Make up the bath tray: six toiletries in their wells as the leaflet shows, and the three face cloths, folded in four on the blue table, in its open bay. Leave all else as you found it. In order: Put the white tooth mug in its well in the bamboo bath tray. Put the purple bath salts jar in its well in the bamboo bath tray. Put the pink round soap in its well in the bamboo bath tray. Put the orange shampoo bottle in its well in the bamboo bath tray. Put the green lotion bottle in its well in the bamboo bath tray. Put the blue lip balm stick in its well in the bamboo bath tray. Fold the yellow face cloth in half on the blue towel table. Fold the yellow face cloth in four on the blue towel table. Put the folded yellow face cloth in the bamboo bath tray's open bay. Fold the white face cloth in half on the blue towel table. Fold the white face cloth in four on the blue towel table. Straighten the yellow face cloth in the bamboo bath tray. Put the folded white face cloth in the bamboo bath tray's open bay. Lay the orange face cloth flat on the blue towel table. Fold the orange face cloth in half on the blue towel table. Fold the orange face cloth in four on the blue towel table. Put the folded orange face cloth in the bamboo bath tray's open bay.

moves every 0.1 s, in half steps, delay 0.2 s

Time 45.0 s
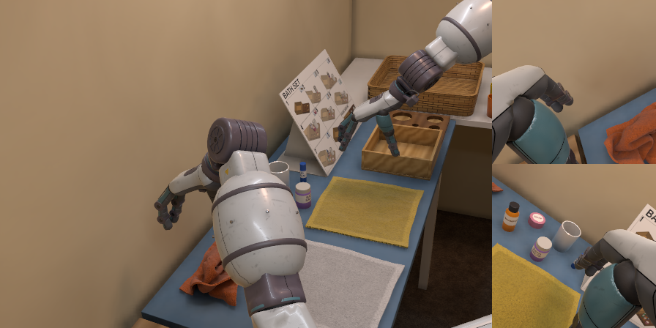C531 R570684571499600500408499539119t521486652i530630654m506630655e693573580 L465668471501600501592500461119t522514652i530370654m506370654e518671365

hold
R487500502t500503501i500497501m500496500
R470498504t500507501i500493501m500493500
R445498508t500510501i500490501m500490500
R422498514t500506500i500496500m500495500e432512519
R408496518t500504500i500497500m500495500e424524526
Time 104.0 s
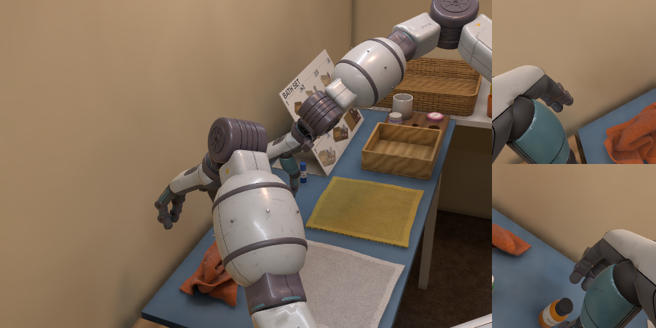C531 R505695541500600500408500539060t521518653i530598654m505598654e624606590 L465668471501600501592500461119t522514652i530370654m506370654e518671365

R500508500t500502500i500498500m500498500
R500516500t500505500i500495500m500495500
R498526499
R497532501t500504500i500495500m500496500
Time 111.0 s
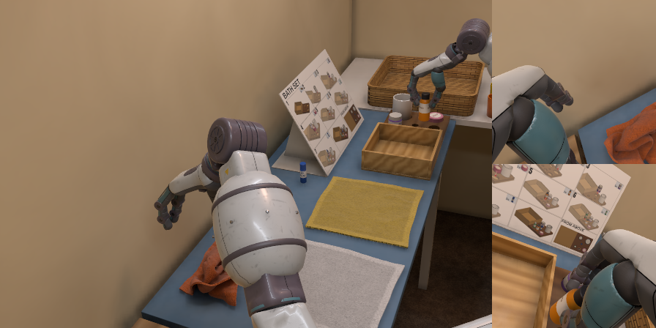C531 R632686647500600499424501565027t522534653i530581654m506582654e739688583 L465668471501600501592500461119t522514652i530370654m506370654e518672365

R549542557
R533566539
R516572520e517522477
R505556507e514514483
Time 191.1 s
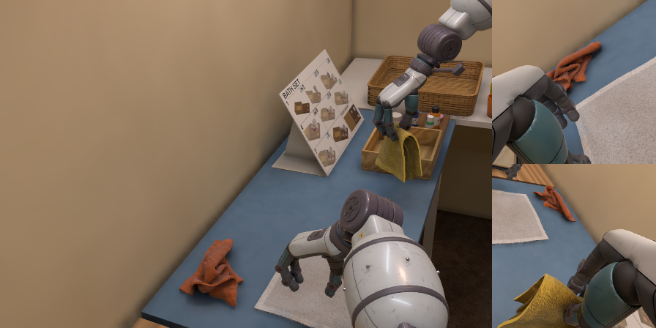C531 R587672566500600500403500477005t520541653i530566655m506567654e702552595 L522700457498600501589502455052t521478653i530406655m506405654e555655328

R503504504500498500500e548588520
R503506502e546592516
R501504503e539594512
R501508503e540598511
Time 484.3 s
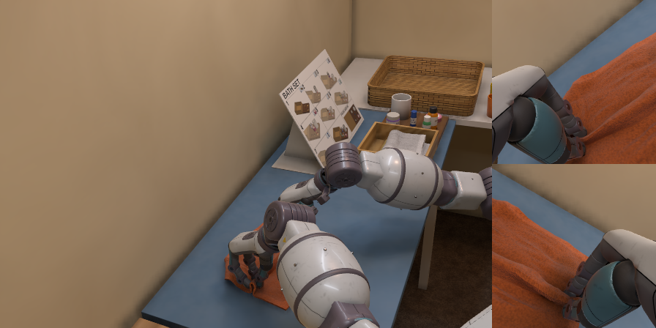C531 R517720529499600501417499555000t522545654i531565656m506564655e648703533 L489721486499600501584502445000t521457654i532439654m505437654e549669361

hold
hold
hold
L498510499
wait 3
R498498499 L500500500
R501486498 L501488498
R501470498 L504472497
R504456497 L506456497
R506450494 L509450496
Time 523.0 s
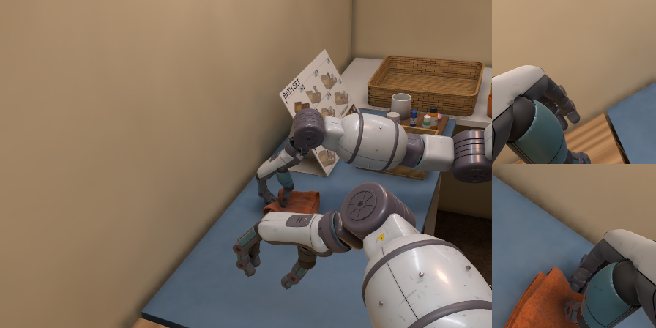C531 R506719562511599495408512538006t522547651i530573653m506573653e636687552 L500663427469594513587534464046t521475653i530409655m506409654e571631298

Ri500488496
Rt501516495m500494498
Rt502517494i500487496m501494498
hold
Rm500493498
Rt501518493i499487495
Rm500493497
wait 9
R503490499
R508478498
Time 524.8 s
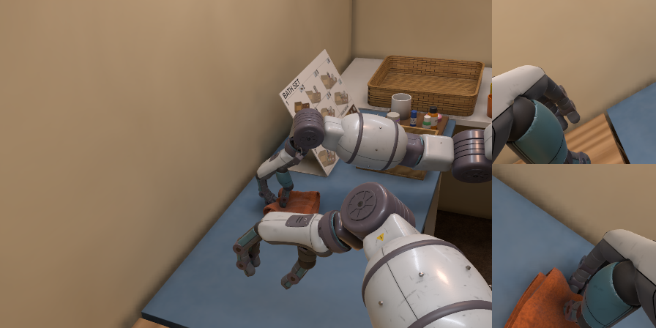C531 R506719562511599495408512538004t522547652i530571654m506571654e636687552 L500663427469594513587534464046t521475653i530409655m506409654e571631298

R513460498
R517448494
R522438494
R527440492
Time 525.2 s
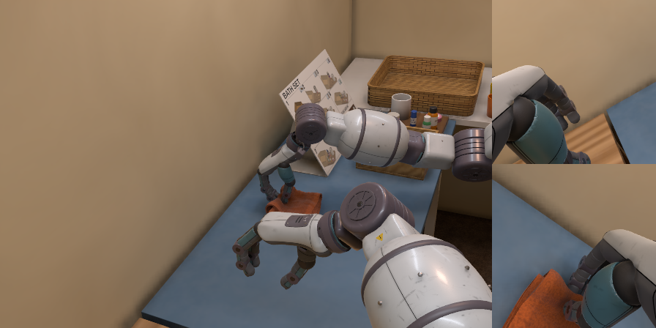C531 R508712561511599495408512538004t522547652i530571654m506571654e637686554 L500663427469594513587534464046t521475653i530409655m506409654e571631298

R531444494
R532446492502500501500
R533448491
R535448490
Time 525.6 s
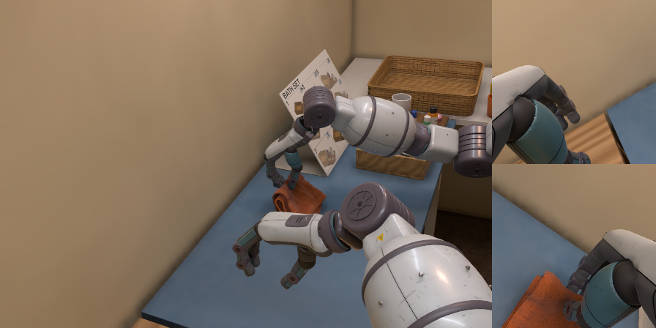C531 R514701560510599496408511539004t522547651i530571654m506571654e640685557 L500663427469594513587534464046t521475653i530409655m506409654e571631298

R537448491
R541450493
R544454495500500500500
R547458498
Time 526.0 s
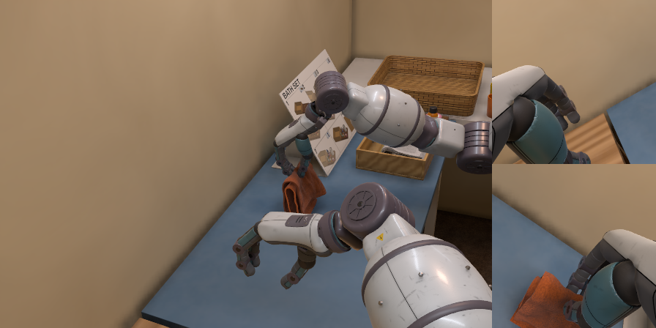C531 R521690558510599496408510539004t522547651i530571654m506571654e643684560 L500663427469594513587534464046t521475653i530409655m506409654e571631298

R550460500500500500500
R552462501
R555468503502500501500
R557472504501500503500
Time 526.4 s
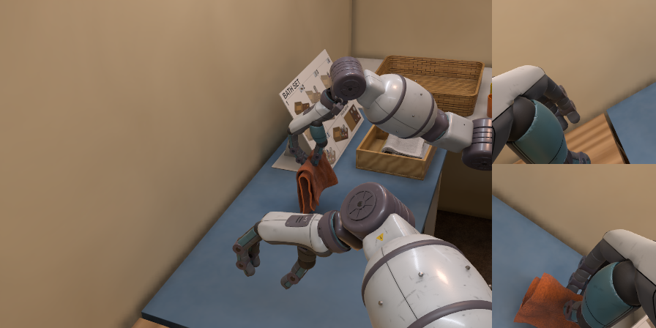C531 R531682558509600497408509539004t522547651i530572654m506571654e649684563 L500663427469594513587534464046t521475653i530409655m506409654e571631298

R558474507
R558476507
R547480506500500500500
R534486505
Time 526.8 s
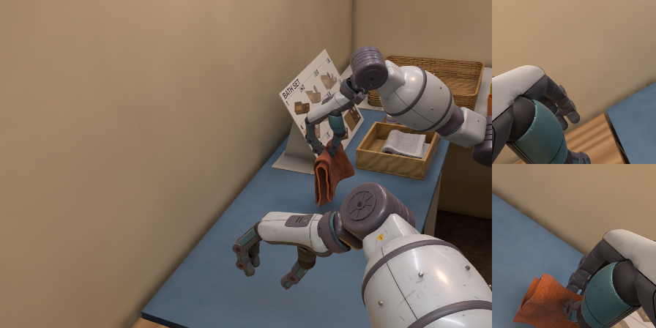C531 R543676559507600497408507539004t522547651i530572654m506571654e657684566 L500663427469594513587534464046t521475653i530409655m506409654e571631298

R517492503
hold
hold
hold
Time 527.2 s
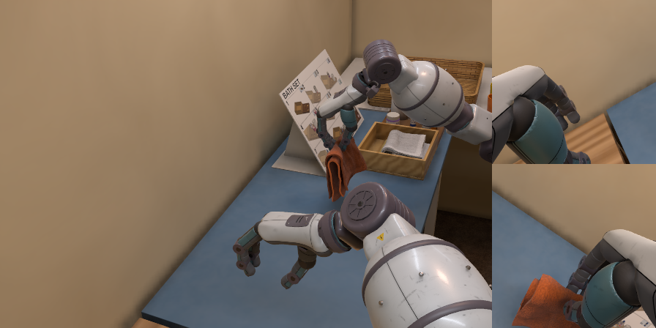C531 R547675559506600497408507539004t522547651i530572654m506571654e661684568 L500663427469594513587534464046t521475653i530409655m506409654e571631298

hold
hold
hold
hold
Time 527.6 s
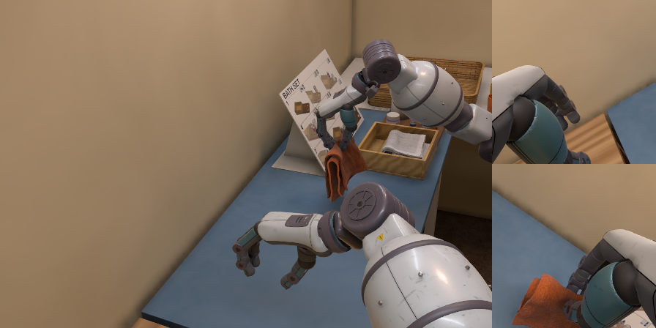C531 R547675559507600497408507539004t522547651i530572654m506571654e661684568 L500663427469594513587534464046t521475653i530409655m506409654e571631298

hold
hold
hold
hold
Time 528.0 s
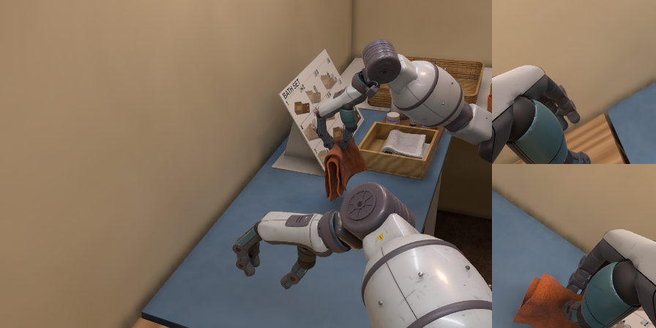C531 R547675559507600497408507539004t522547651i530572654m506571654e661684568 L500663427469594513587534464046t521475653i530409655m506409654e571631298

hold
hold
hold
hold
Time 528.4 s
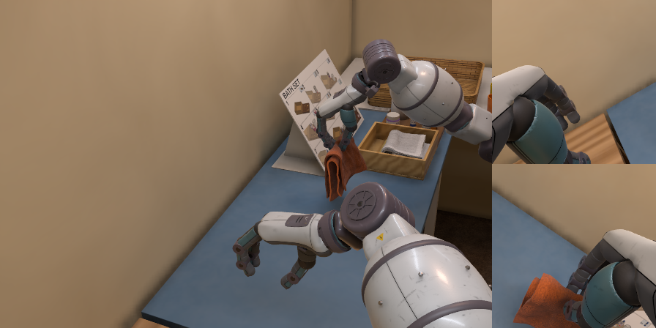C531 R547675559507600497408507539004t522547651i530572654m506571654e661684568 L500663427469594513587534464046t521475653i530409655m506409654e571631298

hold
hold
hold
hold
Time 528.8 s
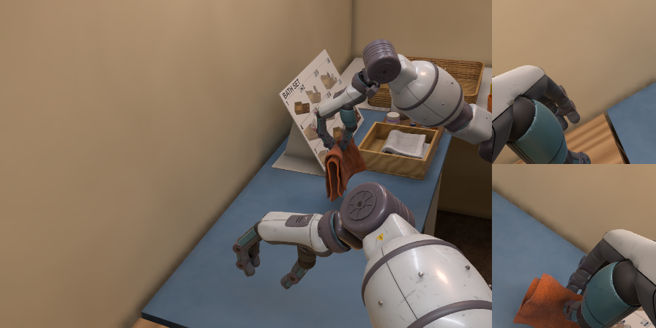C531 R547675559507600497408507539004t522547651i530572654m506571654e661684568 L500663427469594513587534464046t521475653i530409655m506409654e571631298

hold
hold
hold
hold
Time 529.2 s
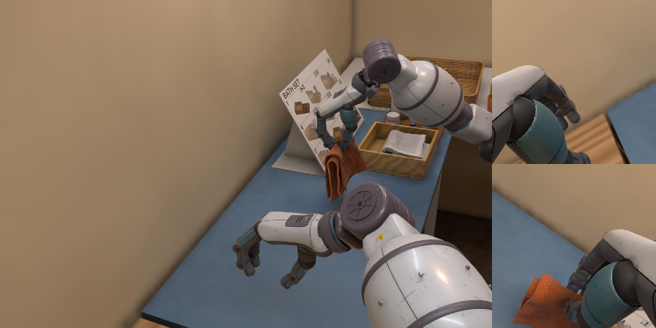C531 R547675559507600497408507539004t522547651i530572654m506571654e661684568 L500663427469594513587534464046t521475653i530409655m506409654e571631298

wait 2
R515498502
R532496504
R554494509502502501500
R568494513
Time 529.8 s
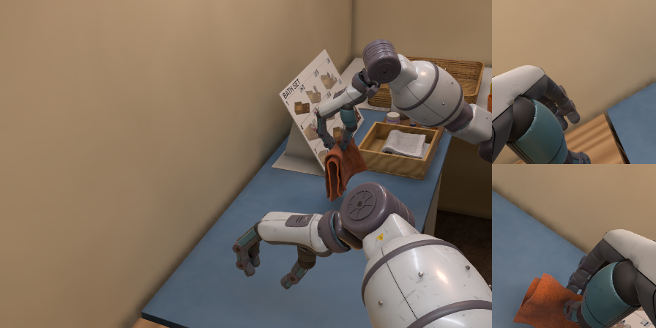C531 R549674559507600497408507539004t522547651i530572654m506571654e663684568 L500663427469594513587534464046t521475653i530409655m506409654e571631298

R576492515
R576492515500502500500e575492517
R575492514
R573492513500502500500
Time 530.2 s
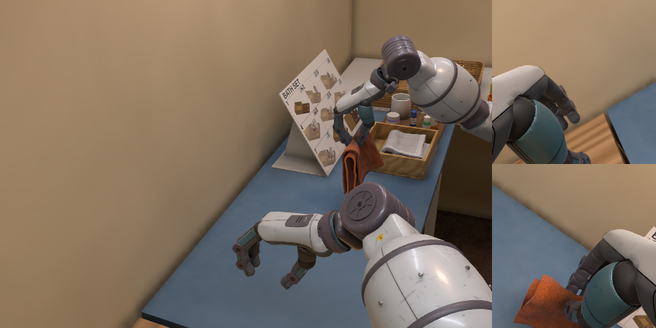C531 R562673562506600498408506540004t522547651i530572654m506571654e677683571 L500663427469594513587534464046t521475653i530409655m506409654e571631298

R575492514
R575492514500502500500
R575492517
R573494517
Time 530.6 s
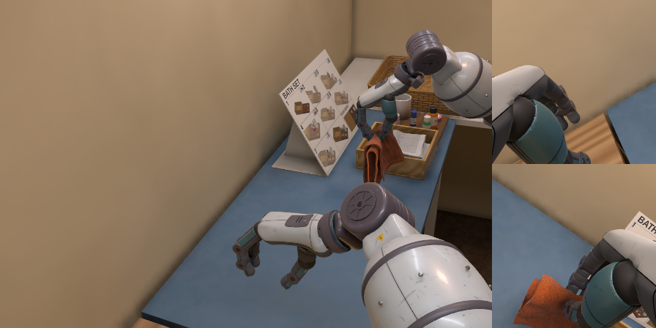C531 R577671565505600498409505541004t522547651i530572654m506571654e693682572 L500663427469594513587534464046t521475653i530409655m506409654e571631298

R573494520500502500500
R572496522
R572498526501502498500
R571498528
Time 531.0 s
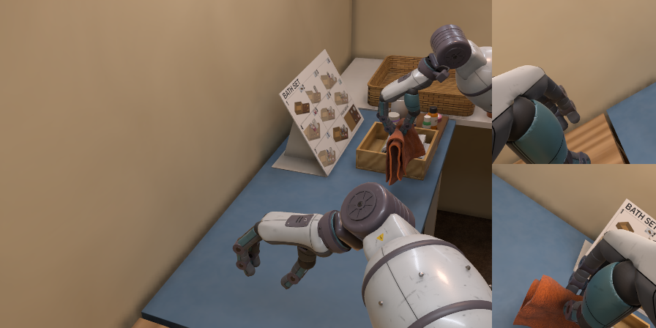C531 R592670569504600498409504542004t522547651i530572654m506571654e709681570 L500663427469594513587534464046t521475653i530409655m506409654e571631298

R570500530501502498500
R570502530e559510464
R569502532499502497500
R569502532499502497500
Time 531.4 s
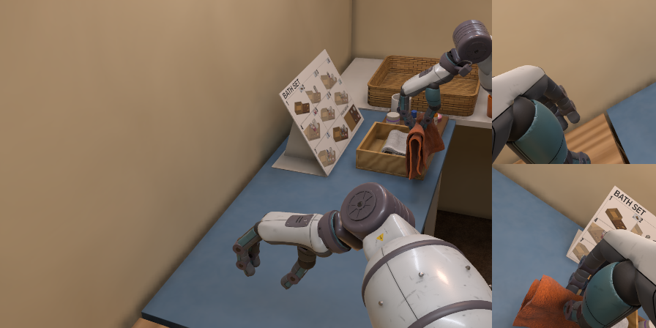C531 R607670574504600498410504543004t522547651i530572654m506571654e722682564 L500663427469594513587534464046t521475653i530409655m506409654e571631298

R568500533501504498500
R567504535
R563506539499502497500
R559510546
